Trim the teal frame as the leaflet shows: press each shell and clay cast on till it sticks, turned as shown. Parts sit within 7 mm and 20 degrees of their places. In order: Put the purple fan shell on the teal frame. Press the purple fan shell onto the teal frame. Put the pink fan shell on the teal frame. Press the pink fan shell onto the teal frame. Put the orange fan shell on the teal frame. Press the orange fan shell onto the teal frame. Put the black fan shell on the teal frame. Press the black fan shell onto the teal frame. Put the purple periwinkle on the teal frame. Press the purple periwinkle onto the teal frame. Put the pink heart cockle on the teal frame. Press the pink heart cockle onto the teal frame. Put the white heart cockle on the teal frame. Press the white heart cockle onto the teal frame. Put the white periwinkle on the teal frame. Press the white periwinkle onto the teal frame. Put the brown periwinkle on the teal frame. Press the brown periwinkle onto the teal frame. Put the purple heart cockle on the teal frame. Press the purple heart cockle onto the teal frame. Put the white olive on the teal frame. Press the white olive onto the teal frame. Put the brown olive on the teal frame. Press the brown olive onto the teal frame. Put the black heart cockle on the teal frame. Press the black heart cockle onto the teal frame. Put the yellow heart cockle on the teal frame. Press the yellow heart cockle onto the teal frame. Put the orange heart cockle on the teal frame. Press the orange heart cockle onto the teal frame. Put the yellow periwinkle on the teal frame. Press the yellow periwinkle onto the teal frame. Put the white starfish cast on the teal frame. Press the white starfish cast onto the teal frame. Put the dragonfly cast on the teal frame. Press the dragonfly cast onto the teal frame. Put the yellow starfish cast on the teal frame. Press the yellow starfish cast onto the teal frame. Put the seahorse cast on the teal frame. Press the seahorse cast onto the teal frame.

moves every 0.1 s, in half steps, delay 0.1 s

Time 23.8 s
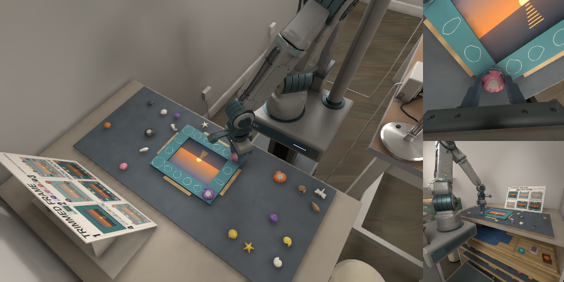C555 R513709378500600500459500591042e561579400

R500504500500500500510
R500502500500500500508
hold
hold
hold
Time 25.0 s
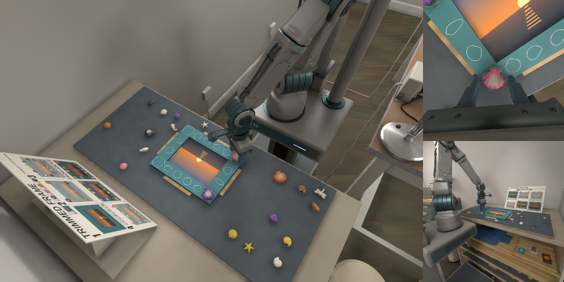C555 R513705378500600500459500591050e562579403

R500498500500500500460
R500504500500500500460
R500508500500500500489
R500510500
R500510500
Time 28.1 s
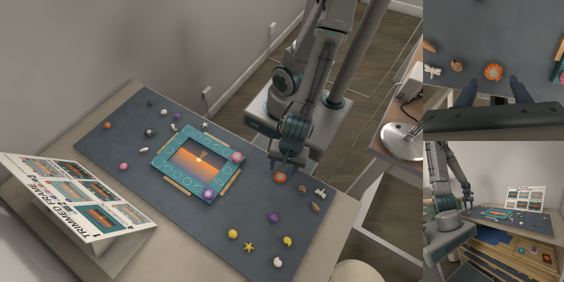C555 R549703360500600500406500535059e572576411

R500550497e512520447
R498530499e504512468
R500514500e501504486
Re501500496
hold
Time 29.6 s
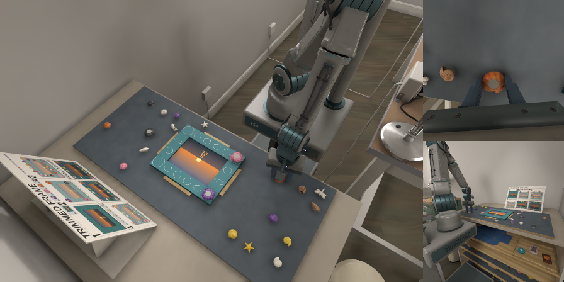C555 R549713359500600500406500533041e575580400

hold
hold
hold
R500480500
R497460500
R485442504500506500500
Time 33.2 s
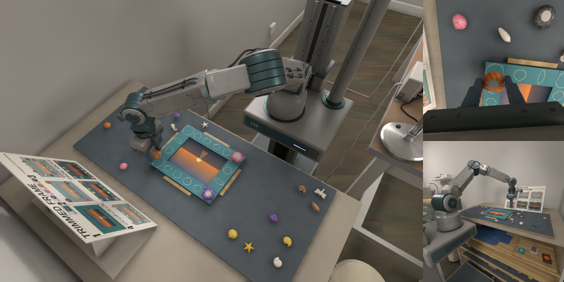C555 R442700375500600499542500591041e524609373

R503546502
R503532502500500500509
R503522500
R500510500e499510492
R500504500500500500510
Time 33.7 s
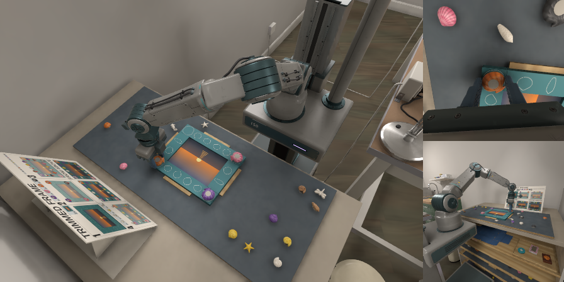C555 R442709375500600500542500591042e521612371

R500504500500500500508
hold
hold
hold
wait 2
R500482500
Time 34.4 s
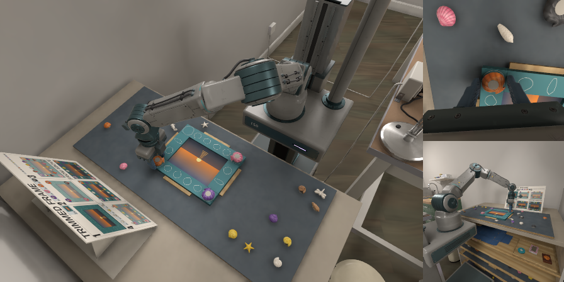C555 R442710375500600500542500591050e521613370

R500468500
R500470500
R500486500500500500460
R500498500500500500460
R499502502500500500460
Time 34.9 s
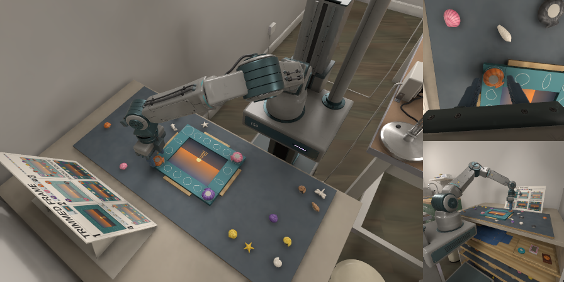C555 R442705375500600500542500591032e523611371

R500506500500500500483
R500510500
R500512500
R499510502
R500506500
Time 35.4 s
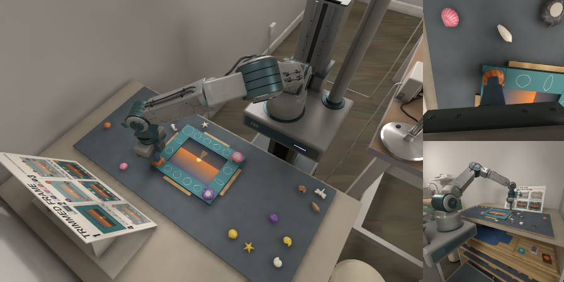C555 R442707375500600500542500591000e522612371

hold
hold
R500488500
R498470503
R494458515500498500500
R490464530500494500540
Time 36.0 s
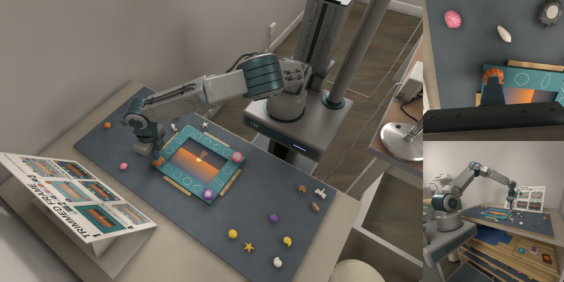C555 R442703376500600500542500591000e523610372

R482474551500490500540
R476482569500486500540
R469488589500484500540e463494533
R464494598502482501540
R464502598502482501540
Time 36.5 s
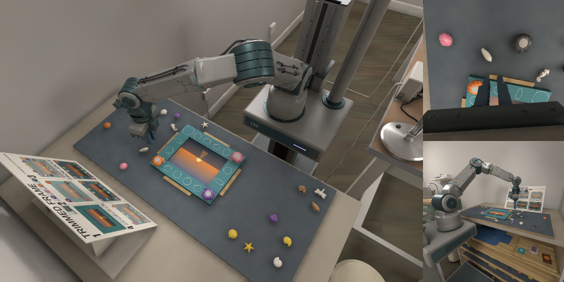C555 R436698392500600500532500595028e518607378

R467508588500482500519
R474518568500486500500
R481526548500490500500
R491522526
hold
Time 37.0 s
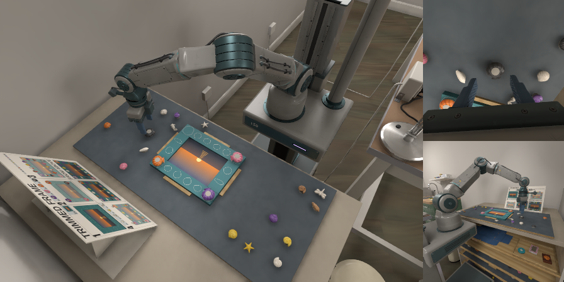C555 R429702410500600500519500598060e507608387

hold
hold
R501528498502498501500
R501554498
R501560498500498500500
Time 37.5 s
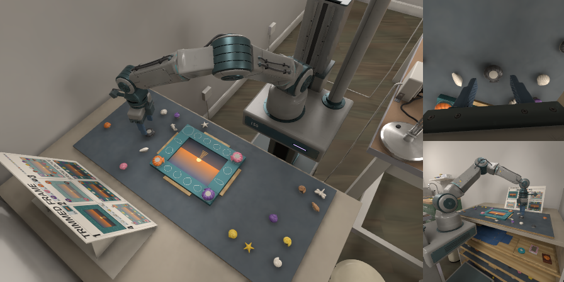C555 R429706410500600500518500598060e506609387

R499540502e486522492
R500522500e493514492
hold
hold
hold
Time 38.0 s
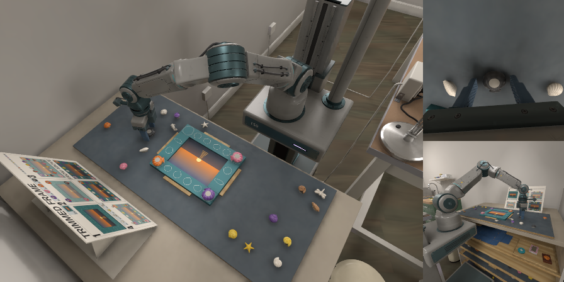C555 R429713410500600500518500598060e503613386

R500500500500500500460
R500500500500500500460
R500500500500500500460
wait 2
R500500500500500500460
R500500500500500500490
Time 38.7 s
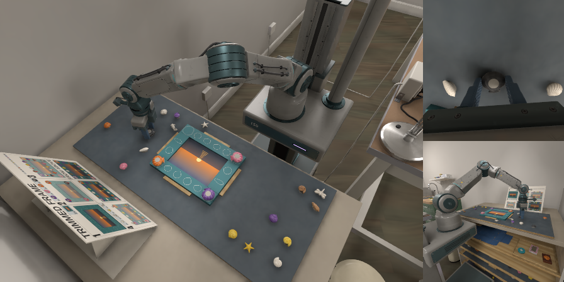C555 R429713410500600500518500598042e503613386

R500500500500500500490
R500500500500500500490
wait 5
R502480501
R502460501
R509442502500508500500
R520438500500518500500
R536446499500532500500
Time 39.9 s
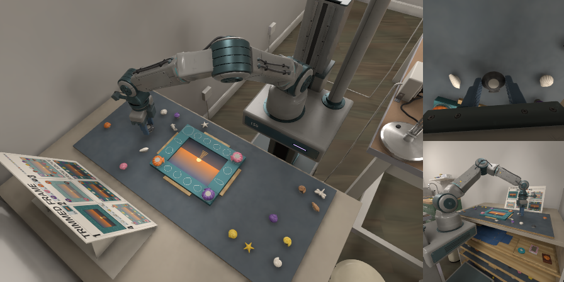C555 R430705410500600500521500598042e506610387

R550460500501544498500
R560478500501554498500e551480475
R567488500498560499500e553484472
R573496499498564499500
R573498499500566497500
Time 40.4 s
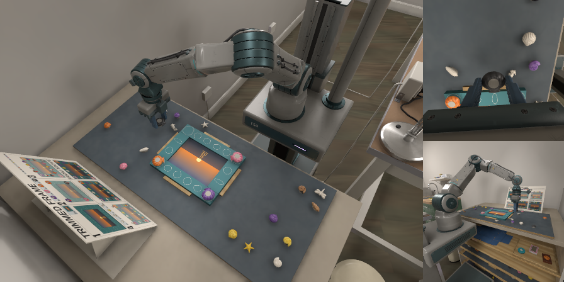C555 R444697410499600500561501579042e518603383

R573502499501564498500
R570500500501564498500
R567500500500560500500e552498474
R560500500498554499500
R547502500501542498500
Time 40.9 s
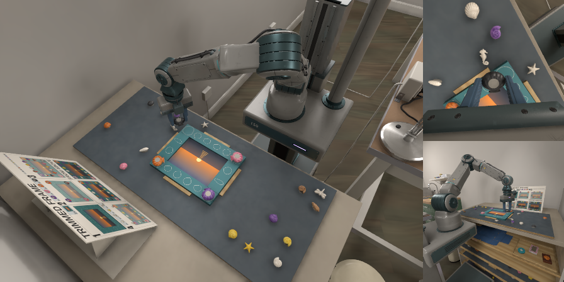C555 R462697410499600500594501535042e532600377

R534500501501532498500
hold
R507500500500506500500
hold
hold
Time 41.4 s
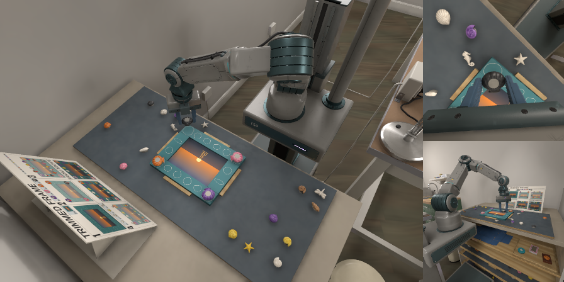C555 R468697411500600500599500517042e538600374

hold
R498524499498500499509
R497548498
R497556498500500500500
R498546499
R500532500e484516491
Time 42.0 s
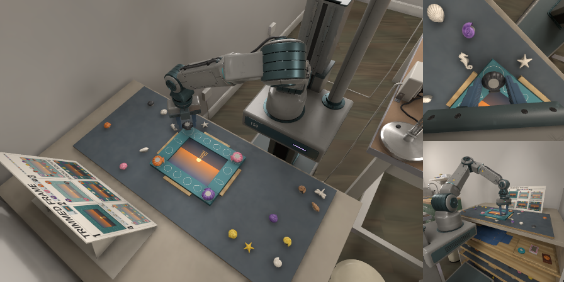C555 R467705410501600500599499517043e534603373

R500522500500500500509e489512492
R500510500e495506496
R500504500500500500510e498502499
R500504500500500500508e500502500
hold
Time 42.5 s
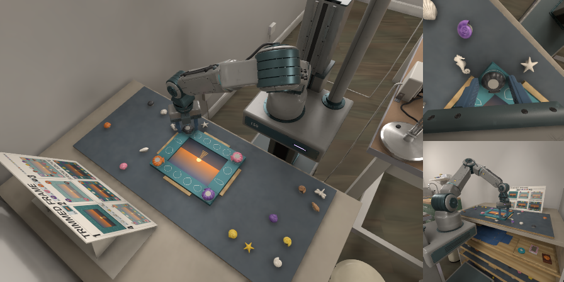C555 R468710410500600500599500517053e532605371

hold
hold
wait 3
R500482500
R500466500
R500470500
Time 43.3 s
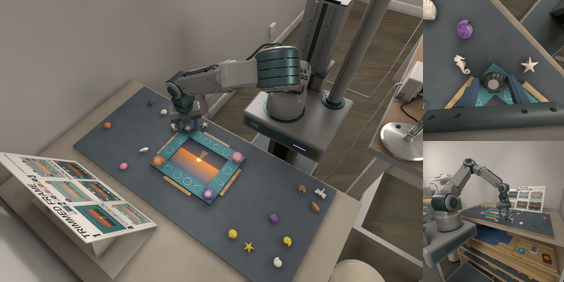C555 R467709410500600500599500517051e532605372

R502486501500500500460
R500498500500500500460
R500504500500500500470
R500508500
R500510500
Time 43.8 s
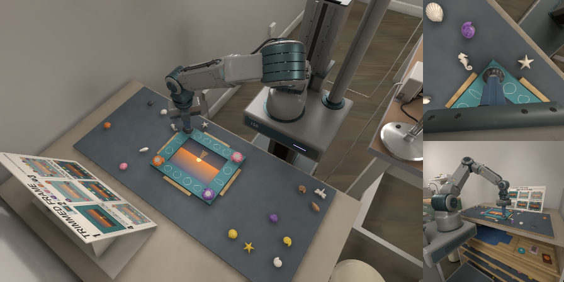C555 R468705410500600500599500517000e534603373

R500510500
R500510500
R500508500
hold
hold
R500490500
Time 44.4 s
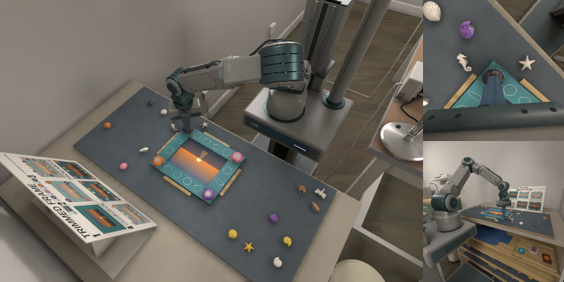C555 R468706410500600500599500517000e534603372

R499472502500498500500e513490502
R493460512500494500500e507486510
R485464526500490500539e492486517
R472474544500484500500e471488529
R461482559500478500500e454490535
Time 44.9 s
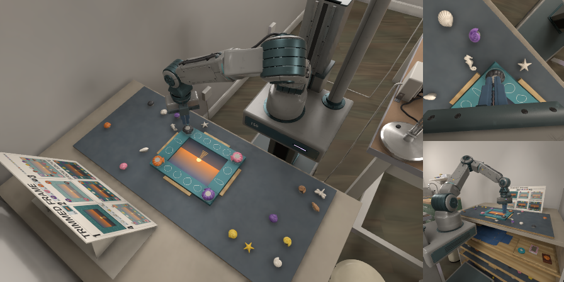C555 R465700414500600500598500522019e534601374

R456492569500474500500e442494541
R455502571500474500500e436500542
R464516558500478500500e442508534
R473526543500484500500
R486520522
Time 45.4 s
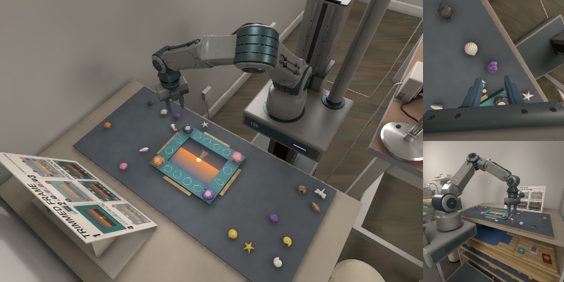C555 R455700429501600500591500541039e520600384

hold
hold
hold
hold
R500506500500528500500
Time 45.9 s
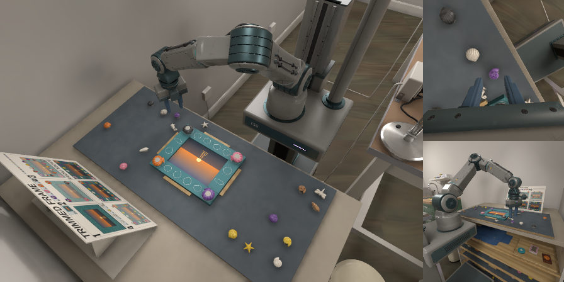C555 R454702431500600500590500543039e517602385

R502516501500556500500
R502534501500556500500
R500546500500540500500
R500546500500522500500e479530484
R500538500500510500500e484524488
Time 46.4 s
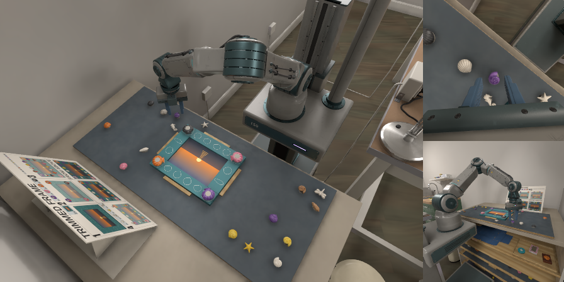C555 R454709431500600500600500509039e514607382

R501522498
R500510500500500500461
R500502500
hold
hold
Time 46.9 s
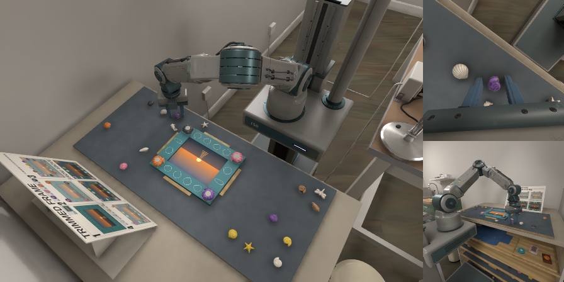C555 R454713431500600500600500506039e511610380

hold
hold
hold
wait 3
R500480500
R500460497
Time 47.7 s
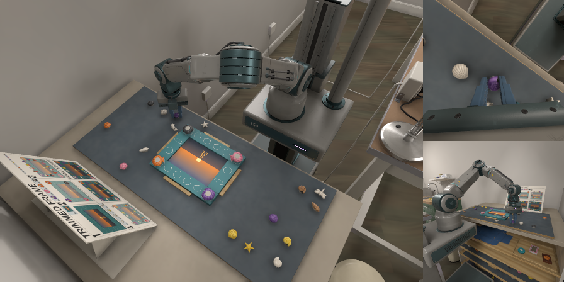C555 R455713431500600500600500506020e511610380

R501442486499492502500
R498438469500482500500
R497446443500468500500
R496462422500458500500e549482481
R496476402500446500500
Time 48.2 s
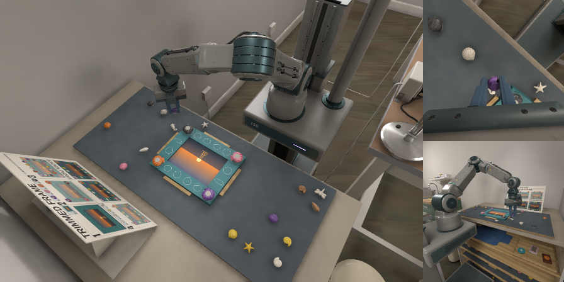C555 R454700425500600500598500518020e520603381

R495486389500440500500
R493494382500436500500
R493498382500436500500
R493500382500436500500e523506482
R493500385500436500500e519510482
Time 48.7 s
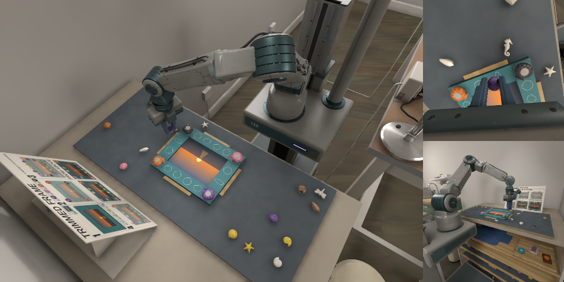C555 R453697397500600500576500565020e530601376

R494500391500440500500e513510482
R494500404499446502500e508508486
R496500425499458502500
R498500446500470500500
R497498470500484500500
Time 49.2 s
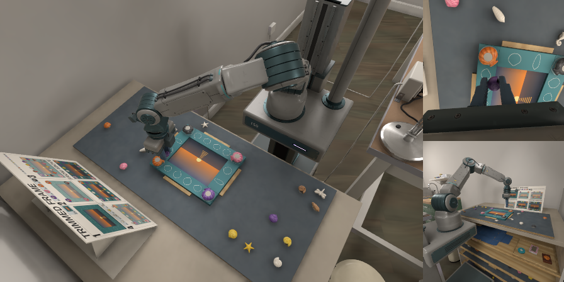C555 R452697372500600500536500593020e533604372

R500500490498494499500
R500500500
hold
hold
hold
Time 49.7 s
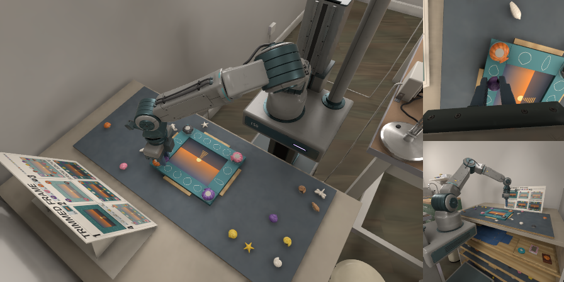C555 R452697368500600500529500596020e533604372

hold
R499498502
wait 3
R500526500500500500509
R500552500
R500560500
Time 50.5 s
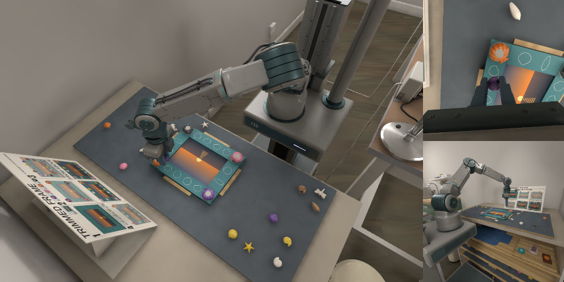C555 R451698368500600500529500596021e532605371

R500548500499500502509
R502532501
R502522501
hold
R500502500501500498510
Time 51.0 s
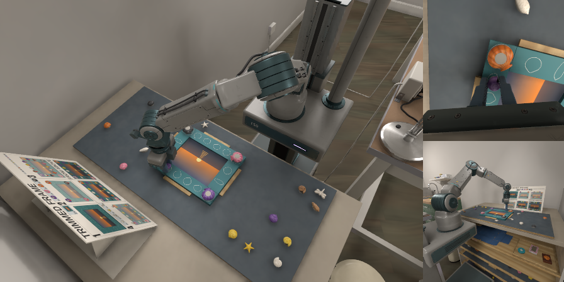C555 R451709368500600499530501596022e529609369

R500502500501500498508
hold
hold
hold
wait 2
R500476500e512494501
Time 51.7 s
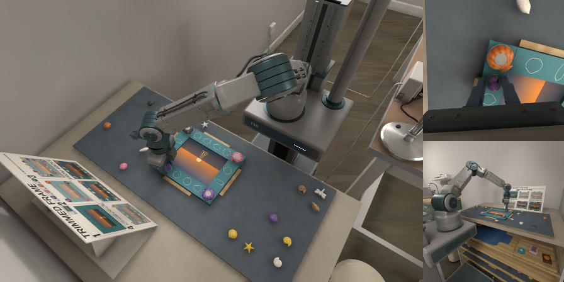C555 R451710368500600500530500596030e529609369

R500458500
R500460500
R500482500500500500470
R500498500
R500504500
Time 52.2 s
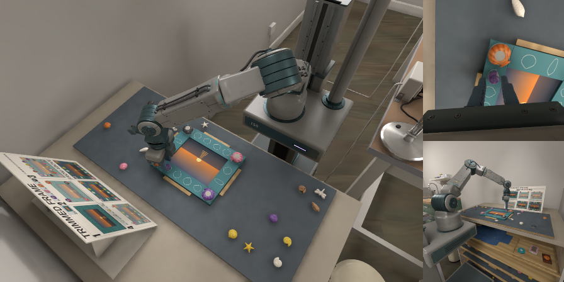C555 R451703368500600500530500596012e531607370

R502508501
R500510500
R500512500
R500512500
hold
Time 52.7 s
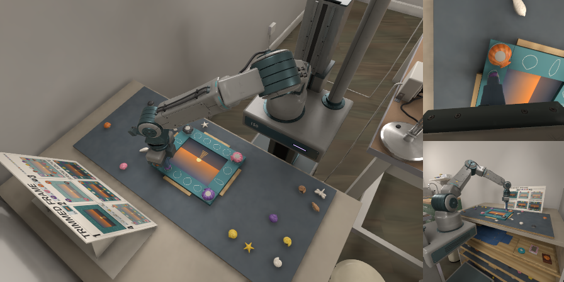C555 R452705368500600500529500596000e531608370

hold
hold
R500486500
R499468502500498500500
R488460503500494500500
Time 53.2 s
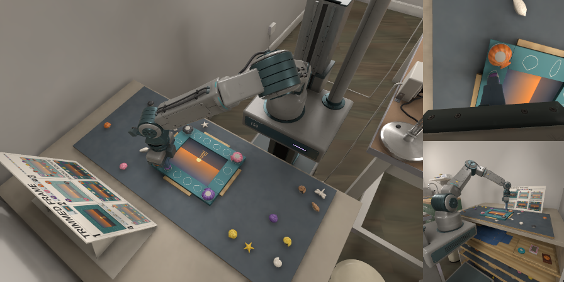C555 R452706368500600500529500596000e531607370

R475468504500488500540
R452480504500478500540
R435486507500470500536
R420490510500464500500e436528512
R412494512502460501500e428536513
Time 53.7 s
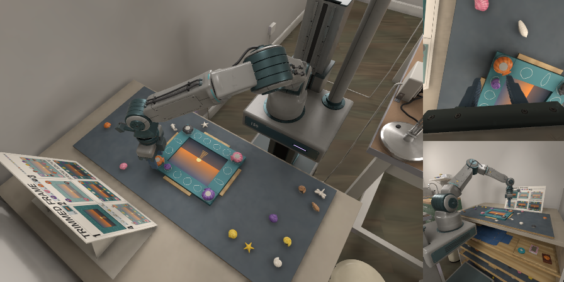C555 R443698369500600500515500599046e525607373

R407498511500456503500e423542520
R406500510499456502500
R413504510499460502500
R421508509500464500500
R438518506500470500500
